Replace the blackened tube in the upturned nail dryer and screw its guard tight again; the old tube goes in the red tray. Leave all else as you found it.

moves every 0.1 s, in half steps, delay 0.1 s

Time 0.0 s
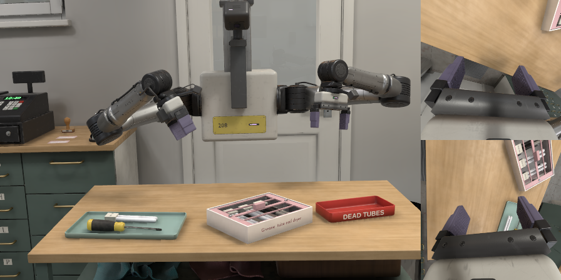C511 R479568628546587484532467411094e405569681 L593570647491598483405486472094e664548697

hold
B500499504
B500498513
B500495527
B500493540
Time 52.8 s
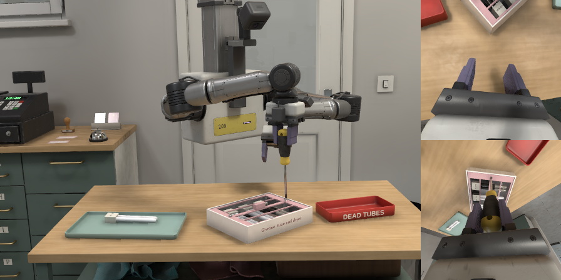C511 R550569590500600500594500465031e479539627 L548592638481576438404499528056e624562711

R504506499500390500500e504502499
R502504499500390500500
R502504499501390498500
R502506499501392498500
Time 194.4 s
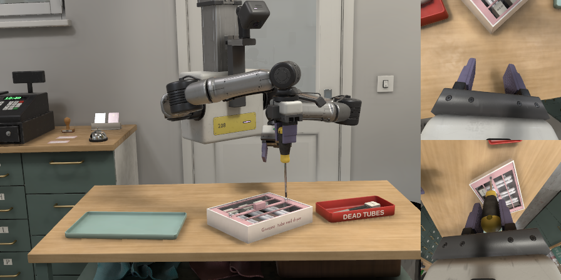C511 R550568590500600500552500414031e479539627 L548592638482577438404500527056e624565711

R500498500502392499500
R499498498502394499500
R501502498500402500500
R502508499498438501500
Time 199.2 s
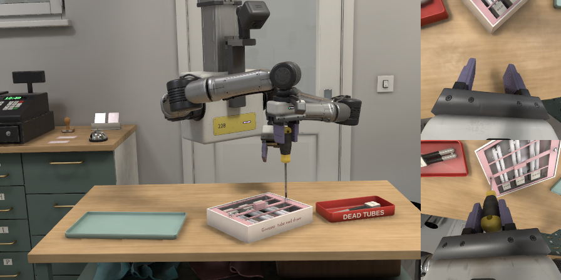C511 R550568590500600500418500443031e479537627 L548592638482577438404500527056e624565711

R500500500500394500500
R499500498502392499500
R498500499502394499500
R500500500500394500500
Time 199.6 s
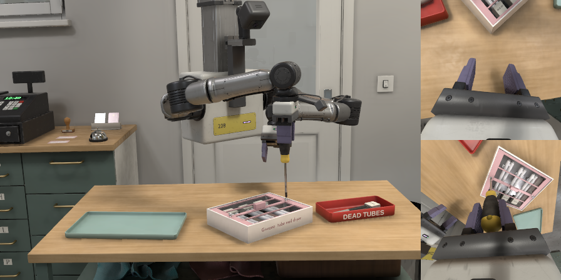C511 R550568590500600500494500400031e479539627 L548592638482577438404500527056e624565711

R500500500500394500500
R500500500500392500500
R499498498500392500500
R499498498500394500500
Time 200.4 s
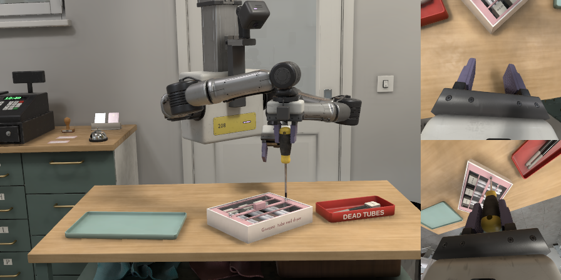C511 R550568590500600500599500486031e479539627 L548592638482577438404500527056e624565711

R500512500500484500500
R500512500500540500500
R500506500500586500500
R500504500500604500500
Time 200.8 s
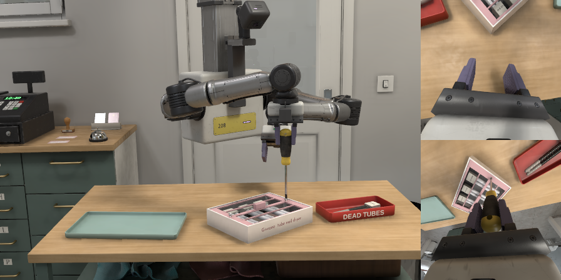C511 R550569590500600500590500456031e479540627 L548592638482577438404500527056e624565711

R500504500500608500500
R500504500500610500500
R501504502500610500500
R501504502500610500500
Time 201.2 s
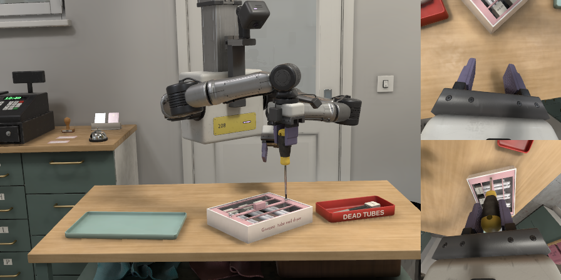C511 R550569590500600500540500408031e479540627 L548592638482577438404500527056e624565711

R501504502500608500500
R500504500500608500500e500494500
R500504500500610500500
R501504502500610500500
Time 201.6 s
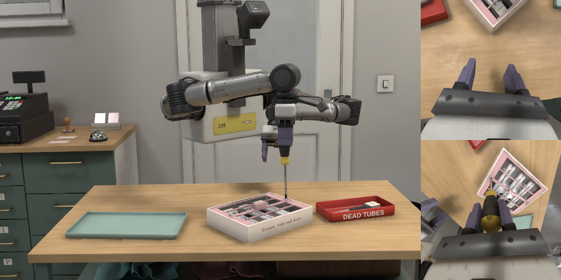C511 R550569590500600501461501408031e479539627 L548592638482577438404500527056e624565711

R501504502498608501500
R501504502498608501500
R502504499500610500500
R502504499500610500500
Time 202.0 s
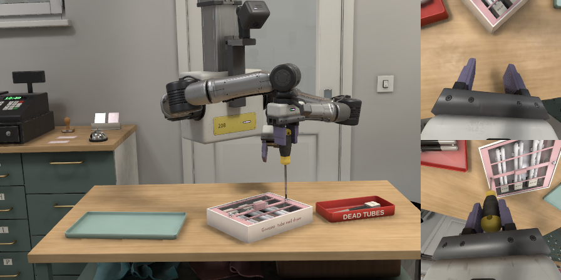C511 R550569590500600500407500464031e479538627 L548592638482577438404500527056e624565711

R500504500500608500500e497490503
R500504500500608500500
R500504500500610500500
R502504499498608501500
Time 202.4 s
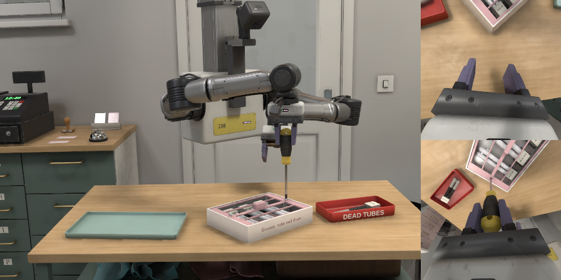C511 R550569590500600501410500543031e479537627 L548592638482577438404500527056e624566711

R500504500498608501500
R500504500500608500500
R499504498500608500500
R500504500500610500500
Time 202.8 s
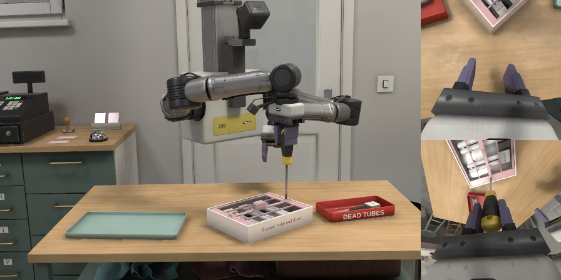C511 R550569590500600501478500597031e479536628 L548592638482577438404500527056e624566711

R500504500498602501500
R500504500500564500500
R500504500500524500500
hold
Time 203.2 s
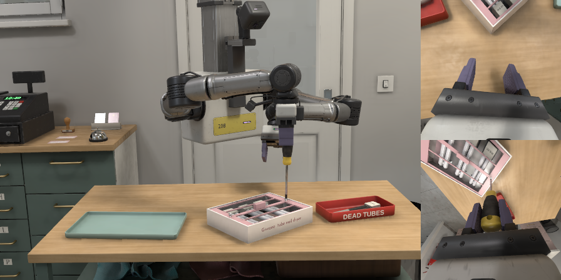C511 R550569590500600500516500599031e479535628 L548592638482577438404500527056e624566711

hold
R500498500
R500490500500494500500
R500490500500456500500
R500494500500416500500
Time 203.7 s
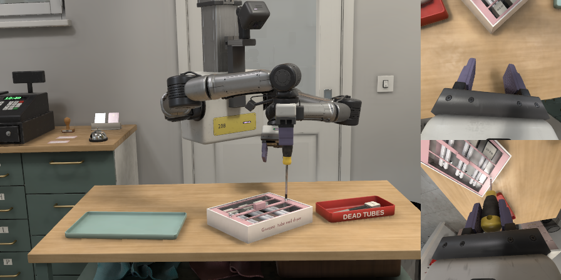C511 R550568590500600500502500600031e479535628 L548592638482577438404500527056e624566711

R500498500500398500500
R501500502500394500500
R500500500500392500500
R500500500500392500500
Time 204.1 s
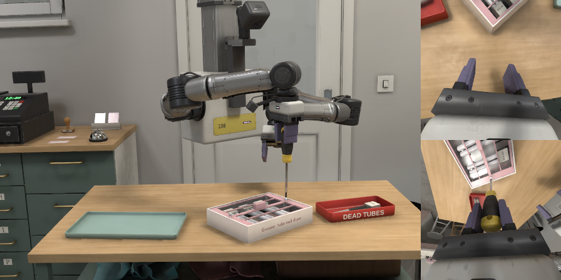C511 R550568590500600500438500579031e479536628 L548592638482577438404500527056e624566711

R500500500500394500500
R500500500500394500500
R500498500500394500500
R500498500500392500500
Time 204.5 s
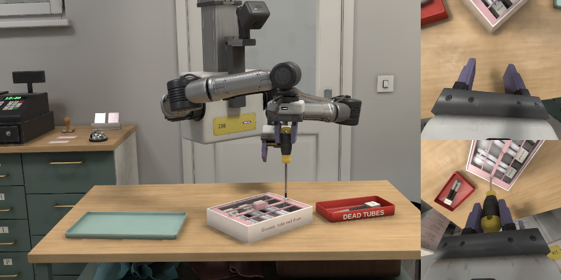C511 R550568590500600500401500510031e479537627 L548592638482577438404500527056e624566711

R500500500500392500500e498498501
R500502500500394500500
R500500500500394500500
R500500500502392499500
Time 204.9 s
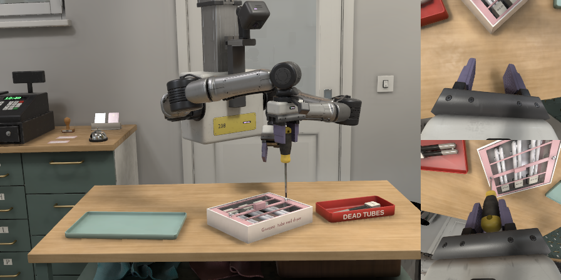C511 R550568590500600500431500428031e479538627 L548592638482577438404500527056e624566711

R498500501502394499500
R500500500500394500500
R500498500500392500500
R499498498500392500500
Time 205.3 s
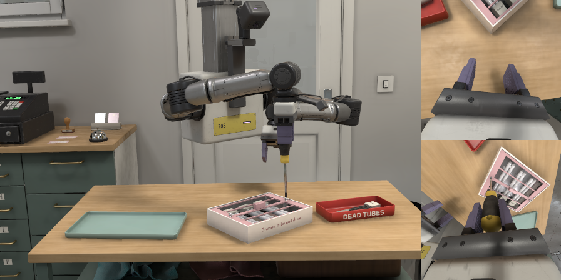C511 R550568590500600500505500400031e479539627 L548592638482577438404500527056e624566711

R499500498500394500500
R500500500500394500500
R500500500500392500500
R500500500500394500500
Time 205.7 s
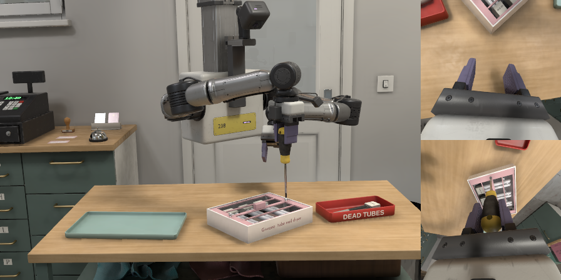C511 R550568590500600500568500427031e479540627 L548592638482577438404500527056e624566711

R499500498502394499500
R499500498502400499500
R500506500500438500500
R500512500498484501500
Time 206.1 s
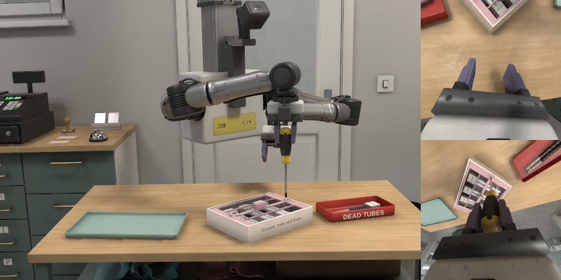C511 R550568590500600501600500492031e479541627 L548592638482577438404500527056e624566711

R500510500500542500500
R500506500500586500500e498494501
R501504502500604500500
R501504502500608500500
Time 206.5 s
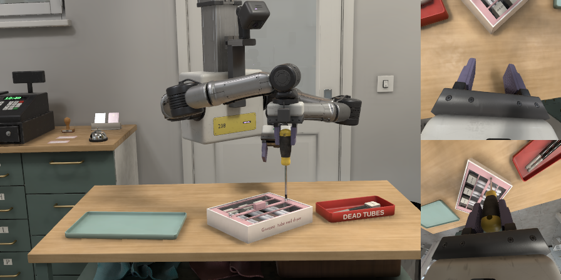C511 R550569590500600500590500456031e479540627 L548592638482577438404500527056e624566711

R501504502500610500500
R500504500500608500500
R501504502500608500500
R501504502500608500500
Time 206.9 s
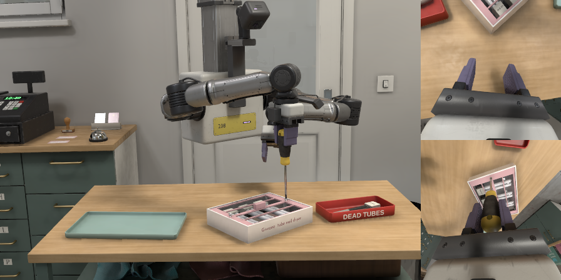C511 R550569590500600500521500402031e479540627 L548592638482577438404500527056e624566711

R501504502500610500500
R500504500500610500500
R500504500500608500500
R500504500500608500500
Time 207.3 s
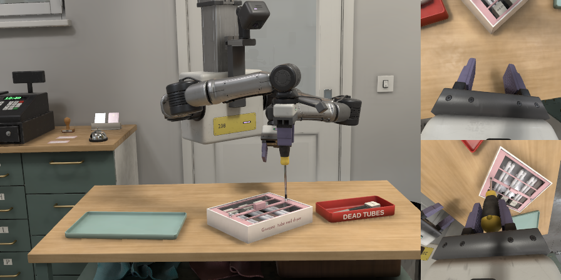C511 R550569590500600500444500417031e479539627 L548592638482577438404500527056e624566711

R502504499500610500500
R502504499498610501500e499490502
R501504502498608501500
R500504500498608501500
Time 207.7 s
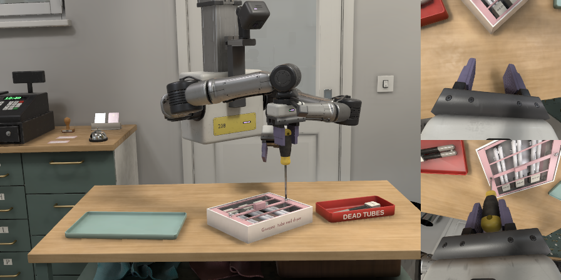C511 R550569590500600500401500484031e479538627 L548592638482577438404500527056e624565711

R500504500500608500500
R500504500500608500500
R500504500500608500500
R500504500500608500500
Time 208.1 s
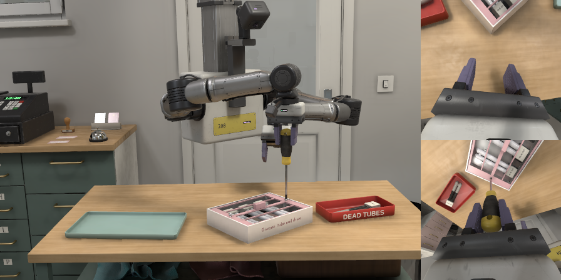C511 R550569590500600500414500551031e479537627 L548592638482577438404500527056e624566711

R500504500500610500500
R500504500500610500500
R500504500500608500500
R500504500500600500500
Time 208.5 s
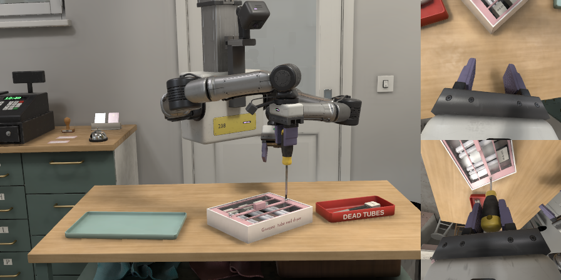C511 R550569590500600500488500599031e479536628 L548592638482577438404500527056e624566711

R500504500500564500500
hold
hold
hold
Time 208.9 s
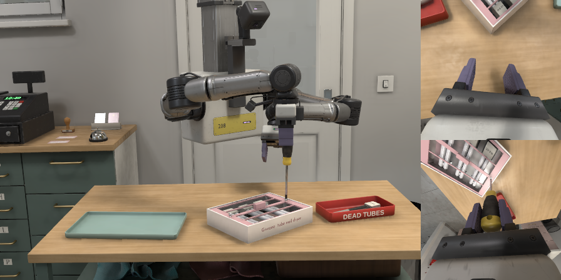C511 R550569590500600500516500599031e479536628 L548592638482577438404500527056e624566711

R500498500
R500490500500494500500
R500490500500456500500
R500494500500416500500
R500500500500398500500
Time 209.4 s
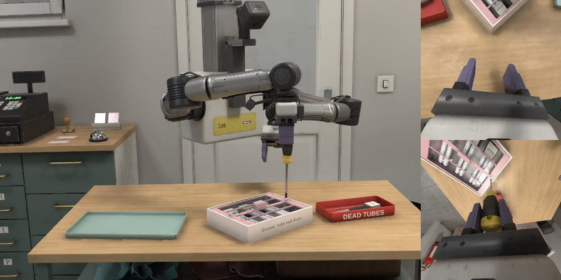C511 R550568590500600500493500600031e479536628 L548592638482577438404500527056e624566711

R500500500500394500500
R500500500500392500500e500498500
R502498501500394500500
R501498502500394500500
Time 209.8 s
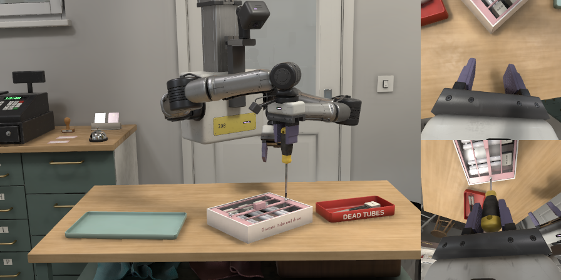C511 R550568590500600500423500564031e479536628 L548592638482577438404500527056e624565711

R500500500500394500500
R500500500500394500500
R500500500500392500500
R500500500500392500500
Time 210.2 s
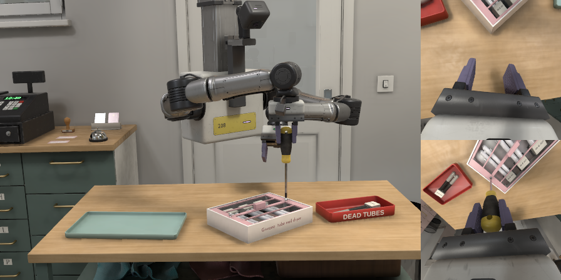C511 R550568590500600500401500490031e479537627 L548592638482577438404500527056e624565711

R498500501500394500500
R498500501500394500500
R499500498502392499500
R499498498502392499500
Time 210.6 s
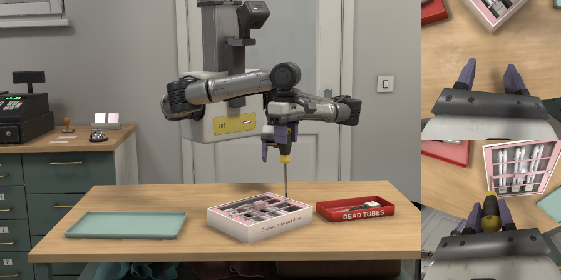C511 R550568590500600500447500415031e479539627 L548592638482577438404500527056e624565711

R500498500500394500500
R500500500499394498500
R500500500500392500500
R499500498500394500500
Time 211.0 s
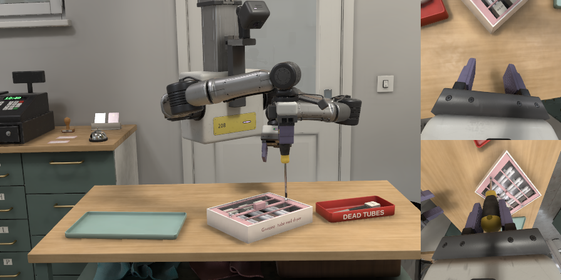C511 R550568590500600500524500403031e479539627 L548592638482577438404500527056e624565711

R500500500500394500500
R500500500500394500500
R500500500500394500500
R499500498500392500500
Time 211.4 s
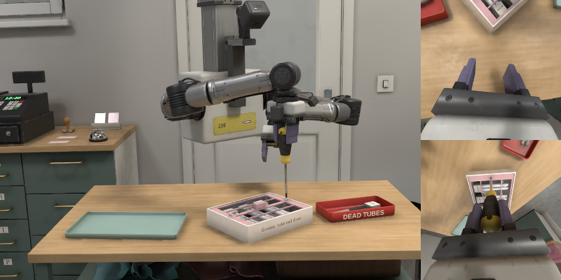C511 R550568590500600500587500450031e479540627 L548592638482577438404500527056e624565711

R499500498500400500500
R500506500500438500500
R500512500500486500500
R500510500500540500500e496494501
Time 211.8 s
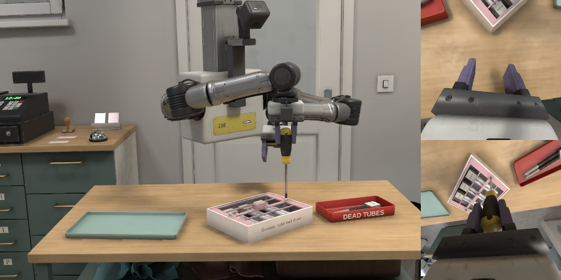C511 R550569590500600500600500494031e479541627 L548592638482577438404500527056e624565711

R500506500500584500500e498494501
R500504500500606500500
R501504502500608500500
R501504502500608500500
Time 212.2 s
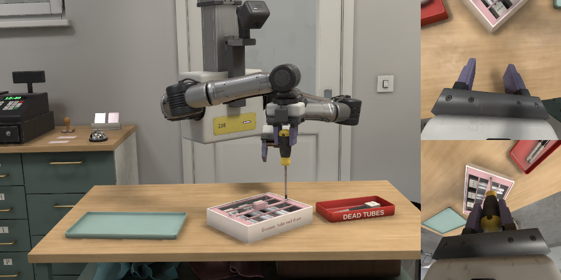C511 R550569590500600500572500431031e479540627 L548592638482577438404500527056e624565711

R501504502500608500500
R500504500500610500500
R500504500500610500500
R501504502500608500500
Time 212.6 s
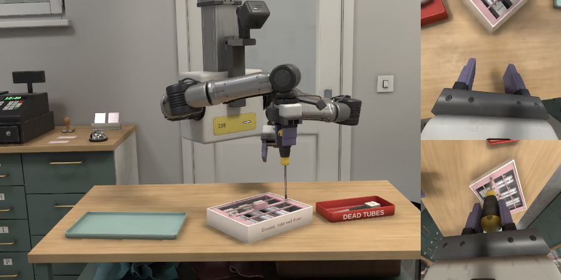C511 R550569590500600500510500401031e479540627 L548592638482577438404500527056e624565711

R501504502500608500500
R501504502500610500500
R502504499500610500500e499492502
R502504499500608500500
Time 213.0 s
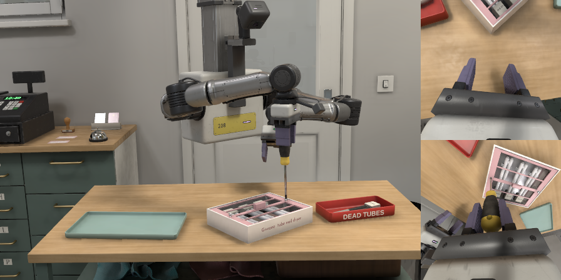C511 R550570590500600500435500424031e479539627 L548592638482577438404500527056e624565711

R502504499500608500500
R501504502498608501500
R501504502498608501500
R500504500500610500500
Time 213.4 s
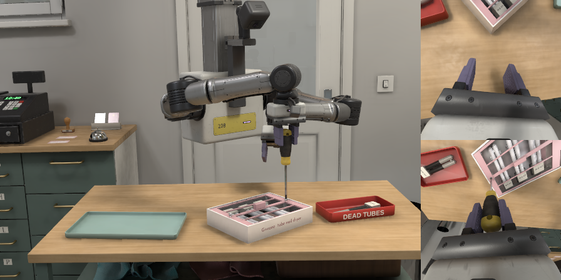C511 R550570590500600500400500493031e479538627 L548592638482577438404500527056e624565711

R501504498500610500500
R502504499500610500500
R500504500498608501500
R500504500498608501500
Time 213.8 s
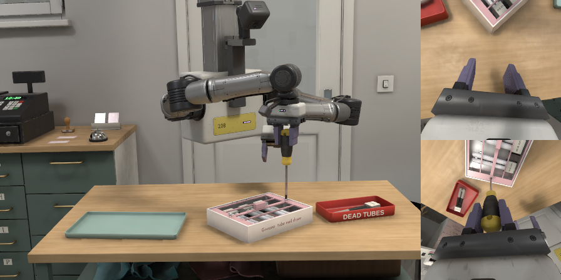C511 R550570590500600500433500575031e479537627 L548592638482577438404500527056e624565711

R499504498500608500500
R499504498500610500500
R500504500498602501500e497488503
R500504500498564501500
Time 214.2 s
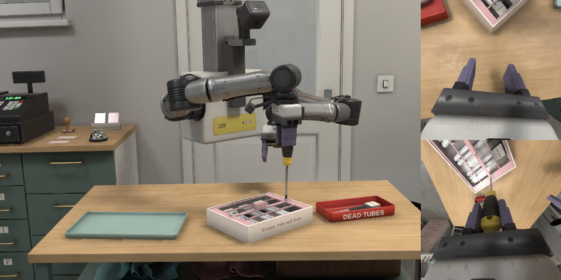C511 R550570590500600501497499600031e479536628 L548592638482577438404500527056e624565711

R500504500500524500500
hold
hold
R500498500
